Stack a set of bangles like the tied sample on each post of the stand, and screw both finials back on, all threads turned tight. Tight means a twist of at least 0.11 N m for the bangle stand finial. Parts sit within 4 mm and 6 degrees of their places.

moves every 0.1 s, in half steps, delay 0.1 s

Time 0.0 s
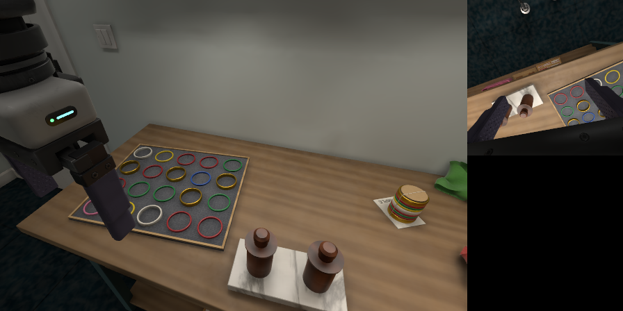C538 R455549286500600500411500547110e373527284

hold
B504501502
B515504506
B530509512
B545514517
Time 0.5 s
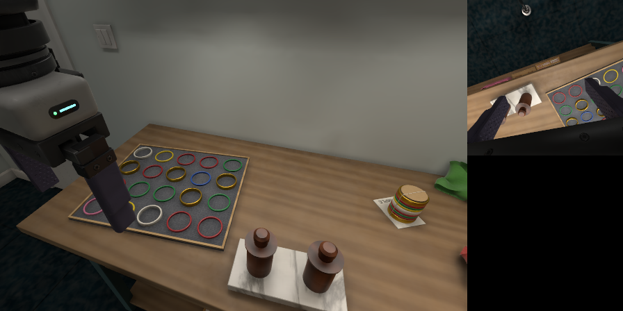C538 R455549292500600500411500545110e373527289

B555517522
B559518524
B559518524
B554517522
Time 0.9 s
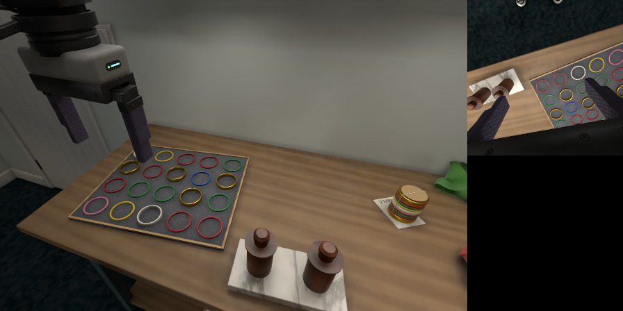C538 R451549317500600500408500540110e370527306

B545514518
B532509513
B516504507
hold
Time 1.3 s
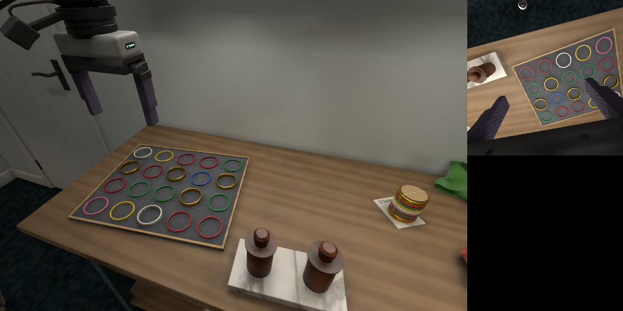C538 R447550338500600499407500536110e366527326

hold
hold
hold
hold
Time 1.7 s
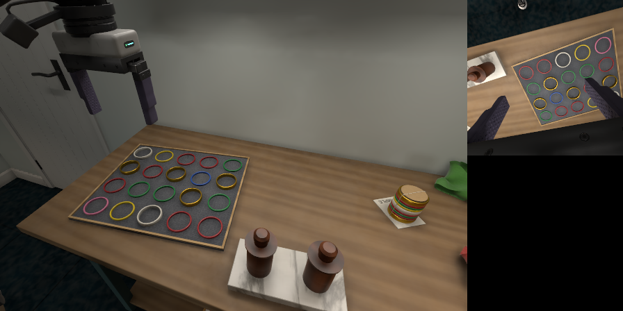C538 R447549337500600500407500536110e366527325

hold
R522512491500508500460
R549526483500518500460
R579540471501530502460
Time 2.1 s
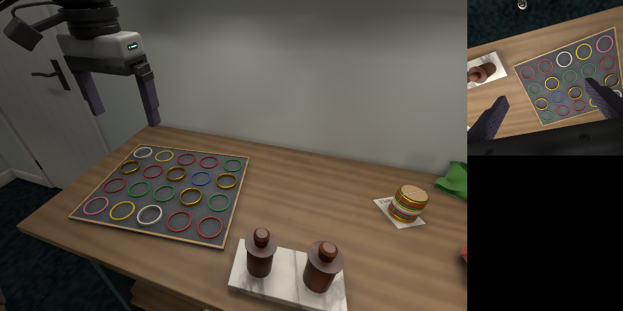C538 R451552335500600500409500541109e369527328

R596548465500538500500e579514558
R609556459500542500460e600526570
R613558459499544498470
R615558458502544499500
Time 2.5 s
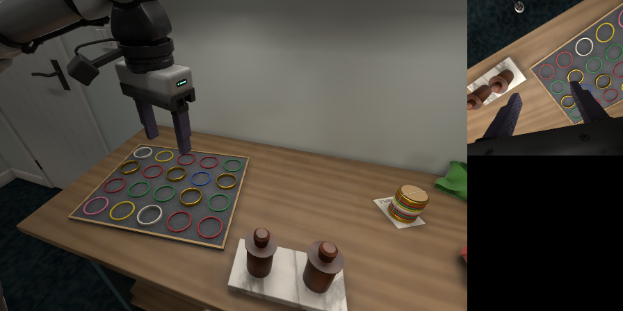C538 R469561329499600500421500561070e382530337

R613558459501544497500
R613558459499544498500e626538540
R613558459499544498500e630550535
R615560458500544500500
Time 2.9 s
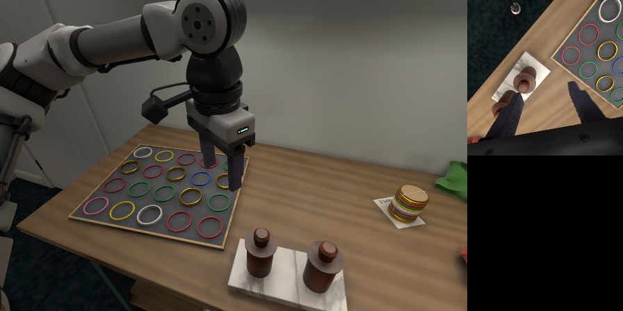C538 R492572320499600500444500583058e405534345

R615558458502544499500
R615558458501544497500
R613558459499542498500
R610556461499542498500
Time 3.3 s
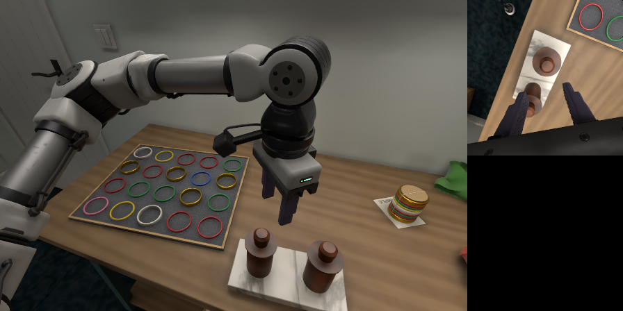C538 R515584312499600500471500596050e431542347

R604552463499540498500
R584542471501532497500
R562532481502522499500
R533516491501512497500
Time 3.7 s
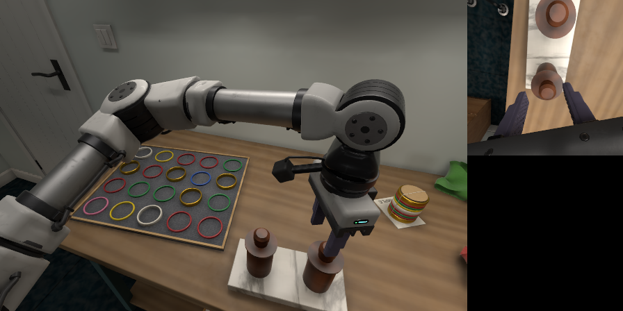C538 R535594304499600500497500600050e454550341

hold
hold
R499500503500500500500
hold
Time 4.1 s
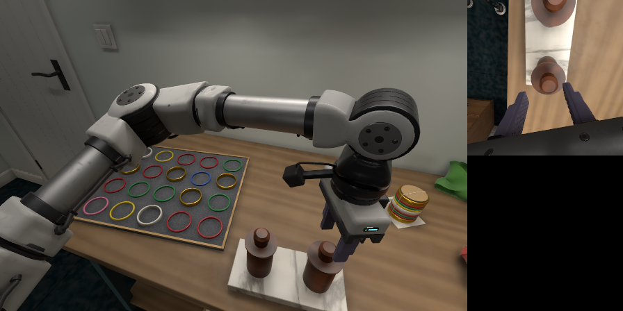C538 R536595304500600500499500600050e455550341

R500500500
R501508502
R503524505
R504540509
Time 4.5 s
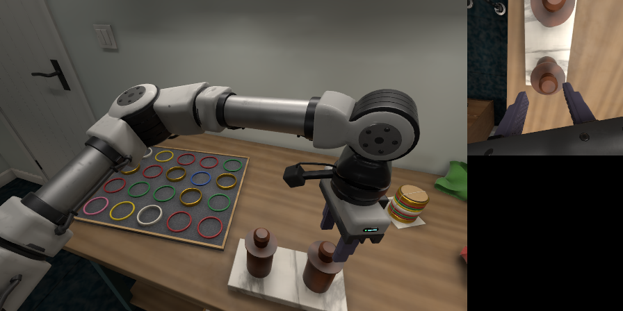C538 R536597304500600500500500600050e455551341

R503546507
R503544505
R501538502
R499528503
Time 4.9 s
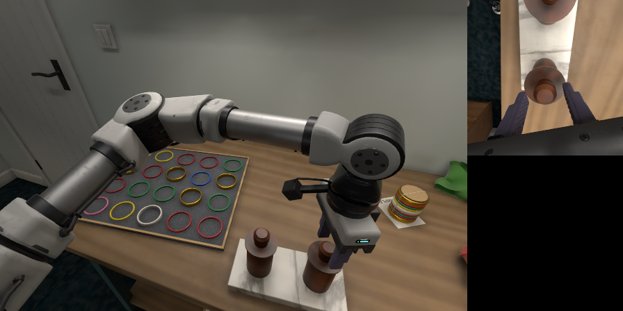C538 R537605305500600500500500600050e456554342

R500514500
hold
hold
R500500500500500500471
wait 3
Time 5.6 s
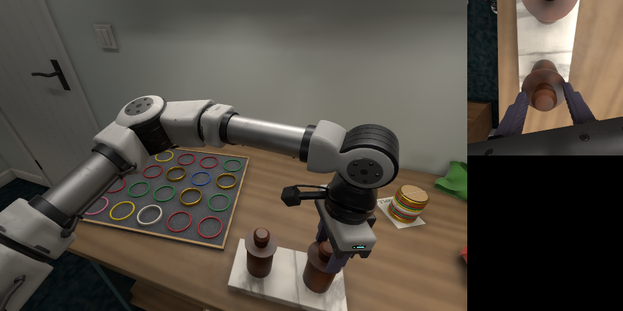C538 R537608305500600500499500600050e456556343

hold
hold
hold
hold
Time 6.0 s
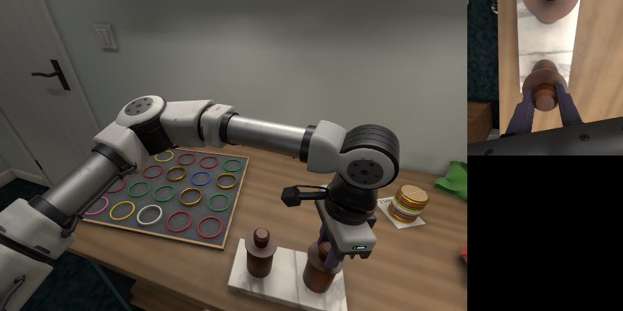C538 R537608305500600500500500600031e456556343

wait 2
R501500502500452500500
R501500502500406500500
R501500502500378500500
R501500502500376500500
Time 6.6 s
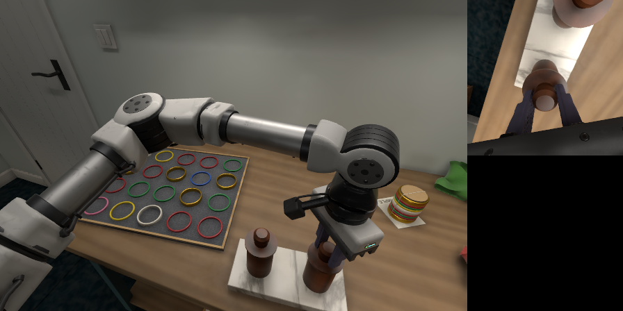C538 R537608305500600500461500592031e455555343

R501500502500376500500
R501500502499378498500e494466492
R501500502501378497500
R501500502502378499500e496484495
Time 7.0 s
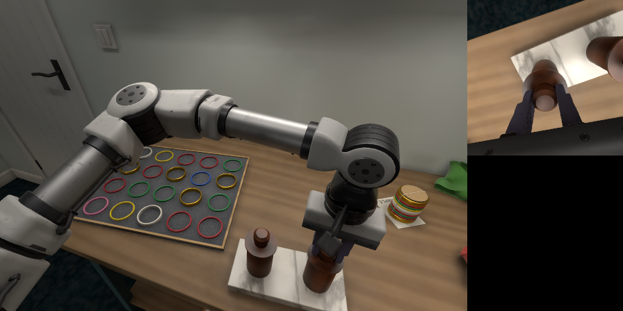C538 R537608305499600500405500532031e455550341

R501500502502376499500e498502501
R501500502499376498500
R501500502501378497500e498498501
R501500502502378499500e499504503
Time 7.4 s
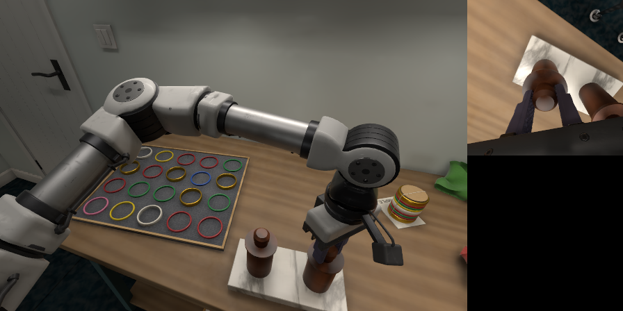C538 R537608305499600500419499441031e454547341

R501500502502378499500
R501500502501378497500e500500500
R501500502501378497500e498500501
R501500502502378499500
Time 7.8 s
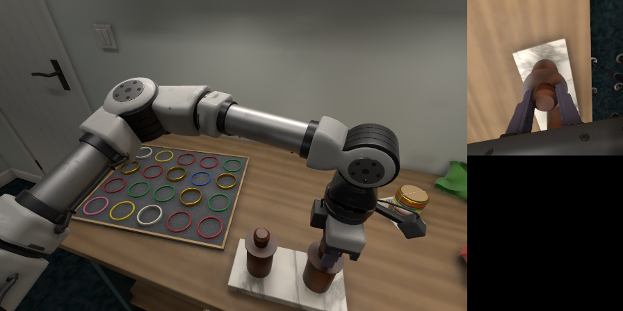C538 R537607305500600500490499400031e454548341

R501500502502378499500e500500500
R501500502502378499500
R501500502502378499500e499496498
R501500502502378499500e500500500
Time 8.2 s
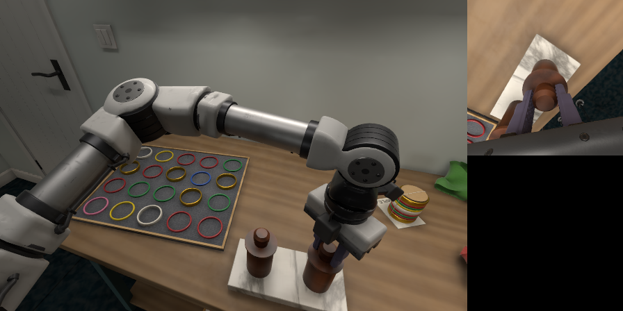C538 R537607305500600499560500420031e454548341

R501500502502378499500e500500500
R501500502502378499500e499494498
R501500502502378499500e500500500
R501500502500378500500
